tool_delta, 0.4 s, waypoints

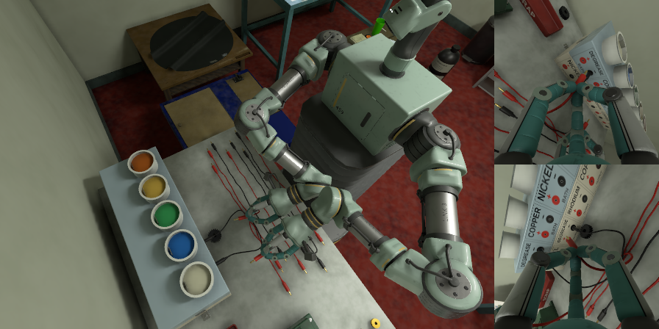R 30 853 278, -83 51 -23, 49 86 16, 2, tips 0 -8 145, 9 3 145, -9 3 146. L 73 792 151, -72 56 -42, -49 -83 -27, 2, tips 0 8 145, 9 -4 146, -9 -4 146. Base. Camera 1788, 2 88 48, 100 -2 0

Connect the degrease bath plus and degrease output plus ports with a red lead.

R458525591500471484498t500502499i495499498m505499498 L494491571500498501498t500499499i495501497m505501498
